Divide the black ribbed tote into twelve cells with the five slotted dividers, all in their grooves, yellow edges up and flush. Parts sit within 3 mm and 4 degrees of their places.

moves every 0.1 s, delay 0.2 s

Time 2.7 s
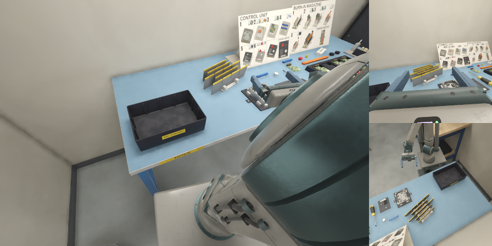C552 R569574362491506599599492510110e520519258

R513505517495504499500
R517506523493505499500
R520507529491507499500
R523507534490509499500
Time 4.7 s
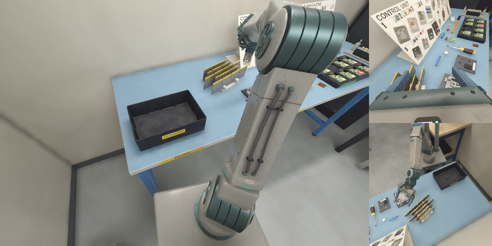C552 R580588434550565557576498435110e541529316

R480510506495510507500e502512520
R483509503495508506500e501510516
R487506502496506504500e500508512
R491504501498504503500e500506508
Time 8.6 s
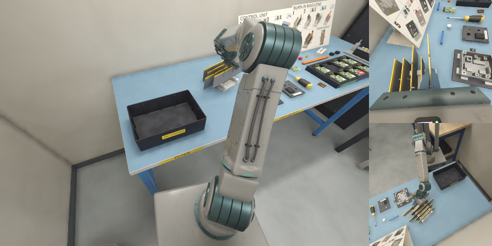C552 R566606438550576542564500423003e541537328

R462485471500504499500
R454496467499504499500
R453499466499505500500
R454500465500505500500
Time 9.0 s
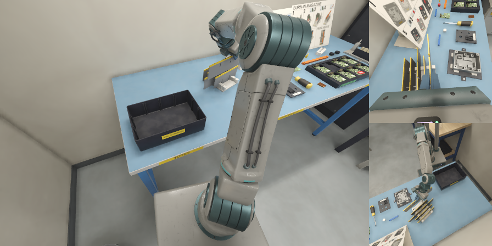C552 R555595428552575540560500420003e534530320

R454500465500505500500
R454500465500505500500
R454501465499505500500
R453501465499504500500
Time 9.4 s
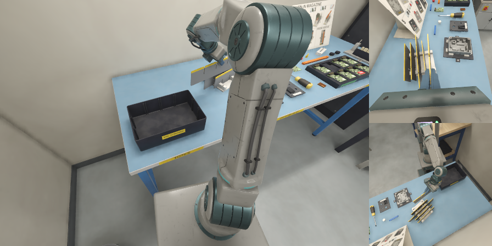C552 R533595412555575536554500416003e527526312

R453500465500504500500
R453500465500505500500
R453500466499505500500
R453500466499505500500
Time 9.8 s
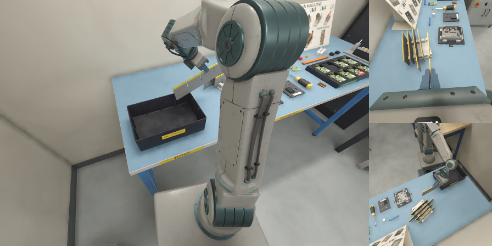C552 R514595397557575533549500413002e521524306

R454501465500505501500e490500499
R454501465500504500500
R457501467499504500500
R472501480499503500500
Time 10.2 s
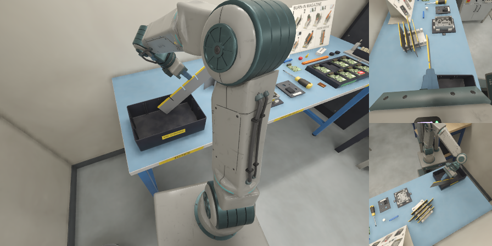C552 R497595385559575529544501410000e516524305

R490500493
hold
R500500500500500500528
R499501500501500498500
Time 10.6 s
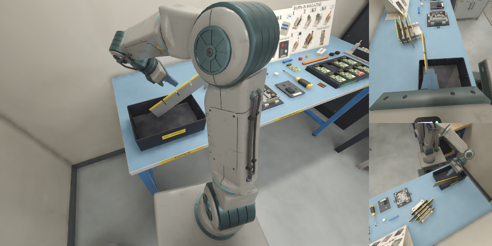C552 R488595378560575527541500409000e514524305

R500501502503499495500
R500503503504499491500
R499504504505499488500
R499505504506499486500
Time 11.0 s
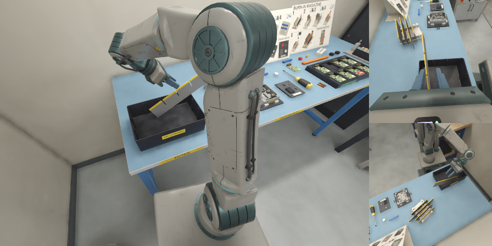C552 R488596378563572529542501409028e512525307

R499504504507499485500
R501507505507499486500
R503513506506500488500
R505517505503500493500
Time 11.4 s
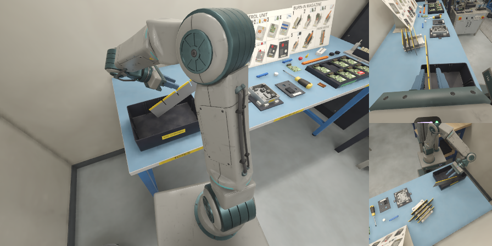C552 R488598380577553536543500410028e506529313

R507518504501500497500
R507516503
R507515502
R504511502
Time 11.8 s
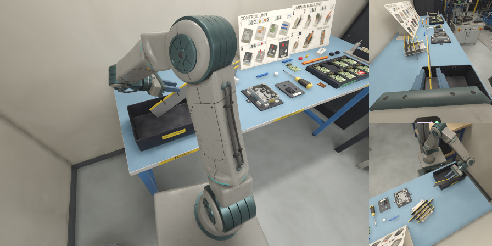C552 R490604382580547538543500410028e504532317

R503506501
hold
hold
R500500500500500500472
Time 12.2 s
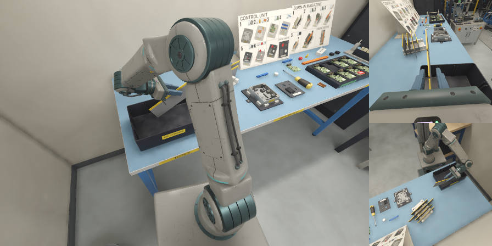C552 R491608382580547538543500410028e504532318

R500500500
hold
hold
hold
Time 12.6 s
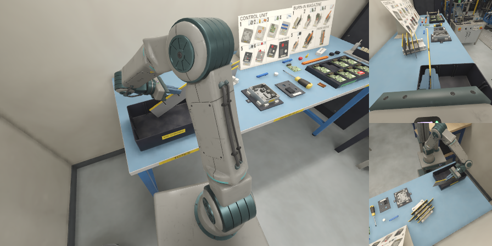C552 R491608382580547538543500410003e504532318

hold
R498491498499500503500
R496482497497501507500
R494473494495501511500
R490472492494501513500
R484476486494502515500
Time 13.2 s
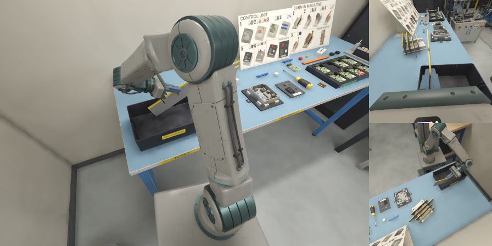C552 R490602381576555535542500409003e507529314

R478483480493502515500
R475492477493502515500
R475499478494501513500
R482507484496501509500
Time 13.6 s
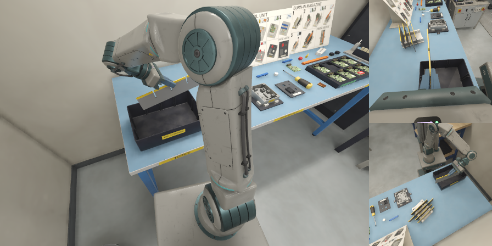C552 R483595375565571528540500408003e510525307

R490512492498501505500
R497510497
hold
hold
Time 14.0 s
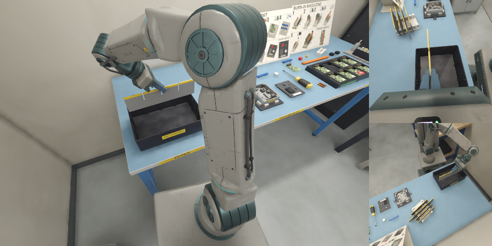C552 R477598369557579524539500408003e510525306

hold
R499506500499500503500
R499511499499500504500
R500513499499500503500
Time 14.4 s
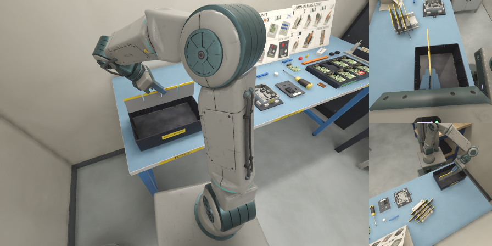C552 R477598369556579524539500408003e510525306

R500511499
R501508500
R503505502
R502505501
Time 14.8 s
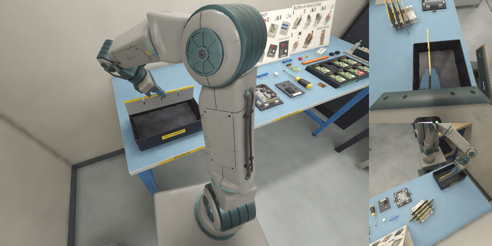C552 R476603369553581523539500408003e511525306

R500508500501500499500
R498512499501500498500
R498516499501500498500e496505511
R499520500
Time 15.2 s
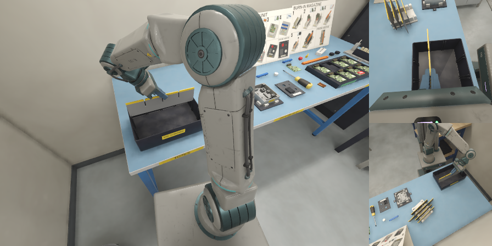C552 R477606369554581524539501408003e510526308

R499521500
R499521499
R499521499
R499520499
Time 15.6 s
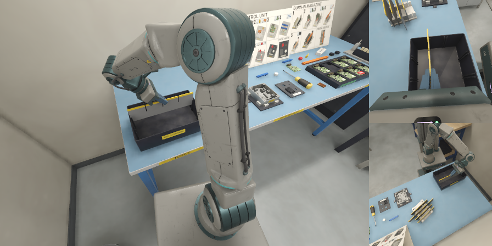C552 R476614369555580524539501408003e508528312

R499518499
R499514500
R499510500
R499506499
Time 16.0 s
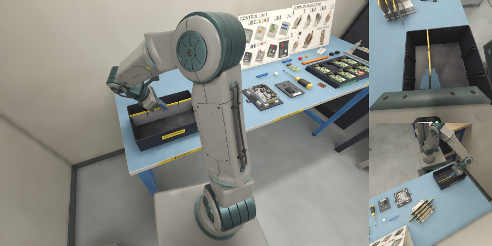C552 R476623369555580524539501408003e506530315

hold
hold
R500504499499500500513
hold
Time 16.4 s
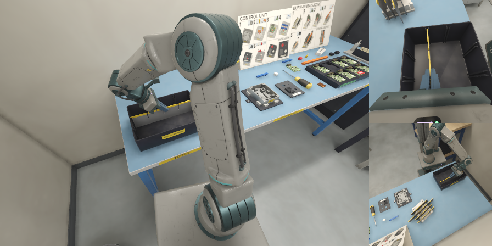C552 R476624369555580524539501408003e506530316

R500501501
hold
R500499500
hold
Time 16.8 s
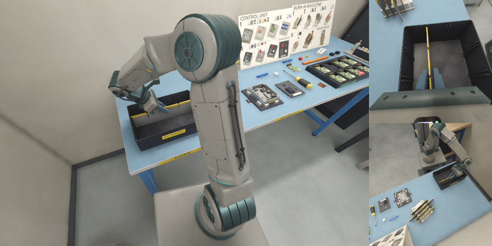C552 R476625369555580524539500408016e506530316

hold
R500489500
R500477500
R502463501
R505457505500499500500
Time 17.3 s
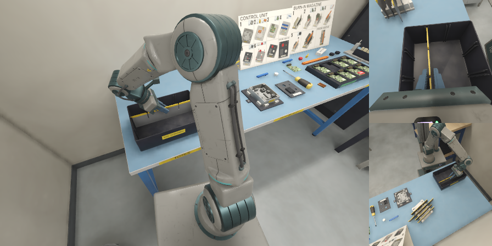C552 R476620369555580524539500408016e507529314

R517463516500498499500
R529476528500497499500
R538489537500497499500
R540495539501496499500
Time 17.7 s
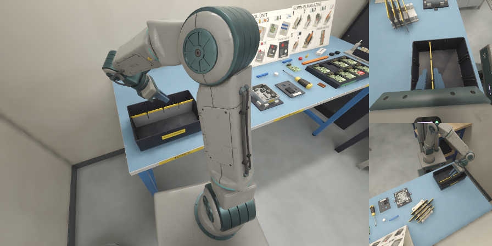C552 R482606375555580525541500409016e512526309

R540499539501496499500
R540499539501496499500
R540500539501496499500
R540499539501496499500e515505513
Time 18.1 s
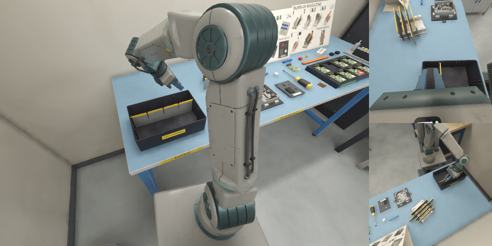C552 R497605389555579528545500411016e517526311

R540499539501496499500
R541499539501496499500
R540499539501495499500
R540499539501495499500
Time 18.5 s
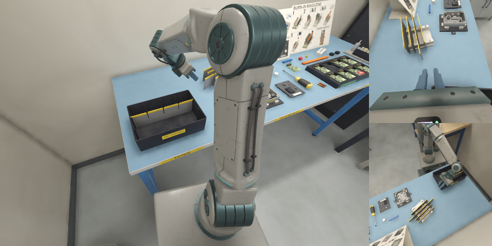C552 R513604405554578532550500413016e522528317

R540500539501496499500
R540500538501496499500
R540499538501496499500
R540499538501496499500
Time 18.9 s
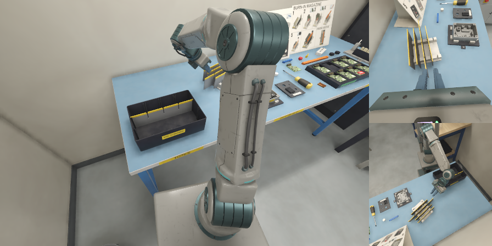C552 R529604422553577535555500417016e528532324

R540500539501496499500
R539500539501496499500
R537500536501496499500
R533502532501496499500
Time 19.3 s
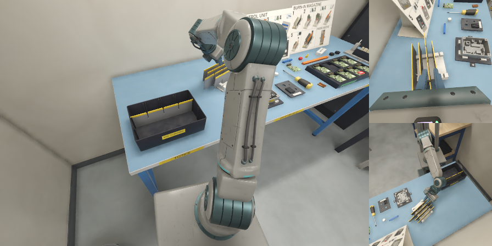C552 R546604438552576539560500420016e534540333

R522508521
R511512511
R502509504
hold
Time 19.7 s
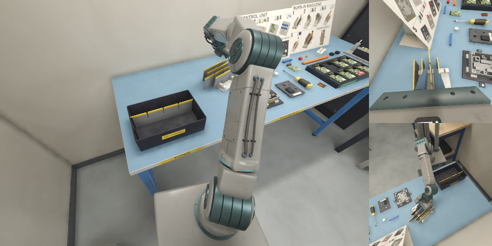C552 R557606449551576541563500422016e539546340

hold
hold
hold
hold
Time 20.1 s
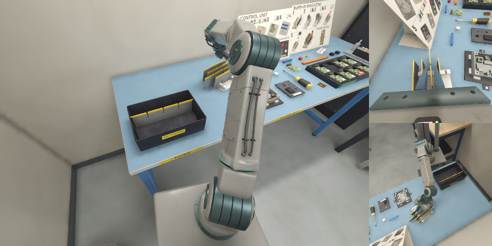C552 R558607450551575542563500422016e539546340

R500510499500499500500
R500521500
R500528500
R499529500
R499526499
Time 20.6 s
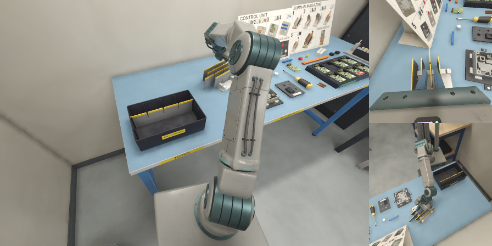C552 R558614450551575542564500423016e539548341

R500521500
R501513500
R501506500
hold
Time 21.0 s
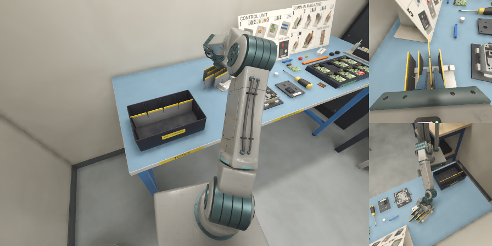C552 R558623450551575542564500423016e539550343

hold
R500500500500500500484
hold
hold
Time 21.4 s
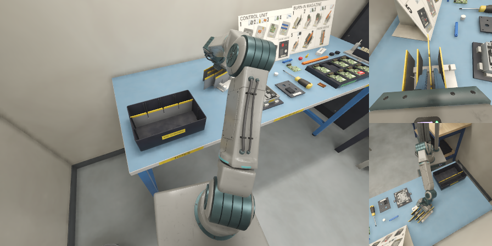C552 R558624450551575542564500423010e539550343

hold
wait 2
R500489500
R500477500
R500462500
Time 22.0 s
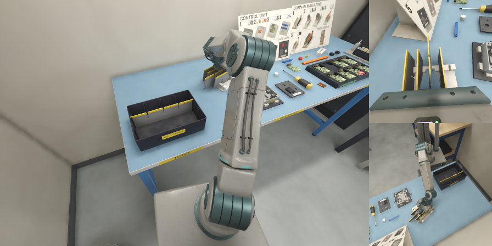C552 R558623450551575542564500423003e539550343

R499453499
R497448496
R493450490500501500500
R483466477500502500500
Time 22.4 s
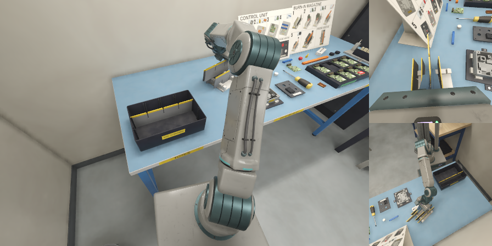C552 R557602448551575542564500423003e539545339

R472483465500503500500
R467494457500504500500
R466498456499504500500
R467500456499504500500
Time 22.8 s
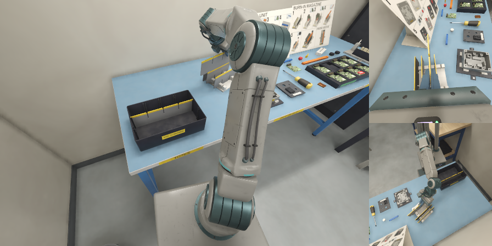C552 R548595436552575541561501421003e534536328

R466500456499505500500
R466500455500505500500
R466501456500504500500
R465501456500504500500
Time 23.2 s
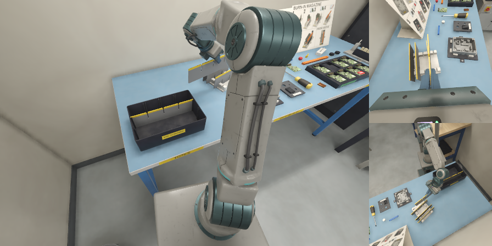C552 R534595418555575537556500417003e528528316

R465500456499505500500
R465500455499505500500
R466501455499504500500
R466501455500504501500
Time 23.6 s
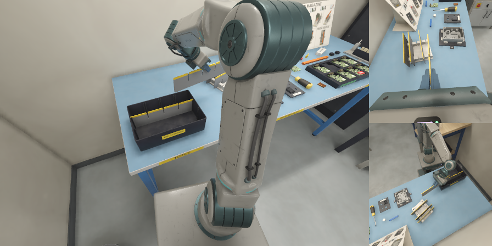C552 R518595397557575534551500414003e523523305

R466501456500504501500
R465500456499505500500
R465500456499504500500
R465501456499504500500
